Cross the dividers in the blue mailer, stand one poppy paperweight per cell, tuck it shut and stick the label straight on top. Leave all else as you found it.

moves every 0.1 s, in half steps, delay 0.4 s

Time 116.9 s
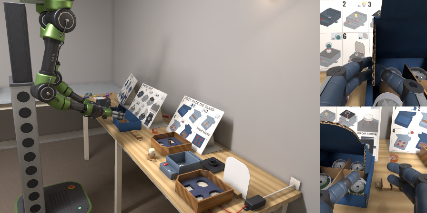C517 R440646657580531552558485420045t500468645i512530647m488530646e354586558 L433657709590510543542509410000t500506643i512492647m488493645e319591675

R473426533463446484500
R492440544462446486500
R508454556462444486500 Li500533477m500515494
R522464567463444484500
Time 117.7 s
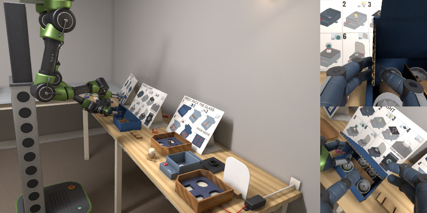C517 R429622666547549573584449480045t500468645i512531647m488531646e356587562 L433657709590510543542509410000t500506643i512492647m488493645e319591675

R510524537478472494500
R492548509488486500500
R481560493493496507500
R483564490495500511500
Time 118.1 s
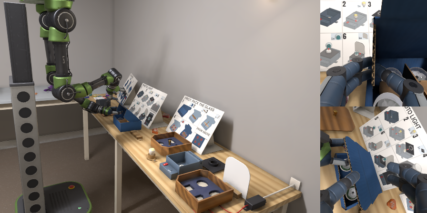C517 R437619682525565572576441526045t500468645i512531647m488531646e380590586 L433657709590510543542509410000t500506643i512492646m488493645e319591675

R492566493495500511500 Lt500476485m500514495
R506568501497500510500t500497501
R522566511
R535562516498502503500t500493502
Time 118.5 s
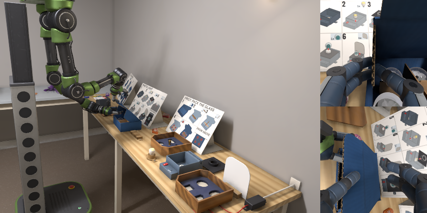C517 R436626684519570569574444538045t500468645i512531647m488531646e382590588 L433657709590510542542510410000t500506643i512492646m488493645e319591675

R545550523t500492502
R543532522
R529514513t500498501
Rt500501500
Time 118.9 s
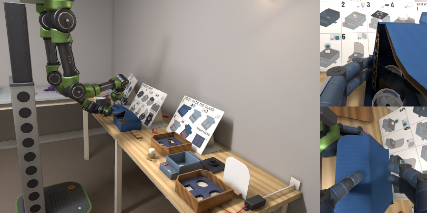C517 R436637684514573567577450539041t500473644i512531647m488531646e384590590 L434657709590509542541510410000t500507644i512494646m488494646e320591675

Rt500503500
Rt500504500
Rt500505500
Rt500505499 Lt500485492i500520489m500507497
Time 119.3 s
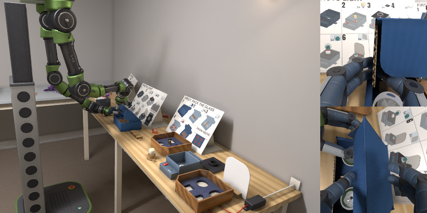C517 R443644688513574566578451539050t500463646i512531647m488531646e390588596 L434657710590509542542510410000t500507644i512493646m488494646e319591675

R498498496t500506499 L497498498t500499499i500502499m500501500
R495498492 L496498500t500501500i500499500m500499500
R493498489t500505499 Lt500502500i500498500m500498500
R495498490 L491500499t500503500i500497500m500496500
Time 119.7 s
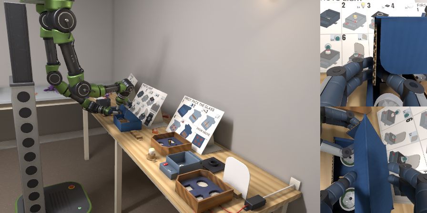C517 R444644688513574566578451539049t500464646i512531647m488531646e390588596 L434657709590509542541510410000t500507644i512493646m488494646e319591675

R497498493 L484498495499500502500t500505500i500494500m500493500
L471496487497500505500t500507501i500494500
Rt500502500 L449492476497500510500t500505501m500495501
L432488470494500513500
